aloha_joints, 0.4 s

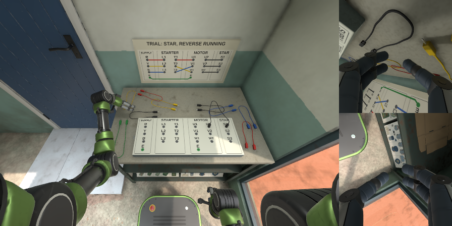R joints -3 -49 130 3 -95 12, 191 -222 696, 43 -7 -90, 89 -16 44, 22, tips 0 -20 146, 12 19 147, -12 19 146. L joints 15 26 81 17 -70 -137, 696 257 845, 20 -65 -73, 74 59 -32, 24, tips 0 21 146, 12 -20 146, -12 -20 147. Torso joints 553. Base. Head 0 53. Camera 107 -1 1551, 60 0 -80, 0 -100 0
[0.263, 0.447, 1.405, 0.303, -1.218, -2.395, 0.19, 0.000, 0.021, 0.146, 0.012, -0.020, 0.146, -0.012, -0.020, 0.147, -0.044, -0.850, 2.264, 0.058, -1.651, 0.212, 0.17, 0.000, -0.020, 0.146, 0.012, 0.019, 0.147, -0.012, 0.019, 0.146, 0.553, 0.000, 0.000, 0.000, 0.000, 0.921]

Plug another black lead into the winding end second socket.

[0.265, 0.445, 1.409, 0.304, -1.219, -2.396, 0.19, 0.000, 0.021, 0.146, 0.012, -0.020, 0.146, -0.012, -0.020, 0.147, -0.048, -0.850, 2.264, 0.061, -1.653, 0.217, 0.18, 0.000, -0.019, 0.145, 0.012, 0.019, 0.147, -0.012, 0.020, 0.147, 0.553, -0.024, 0.044, -0.134, 0.000, 0.921]
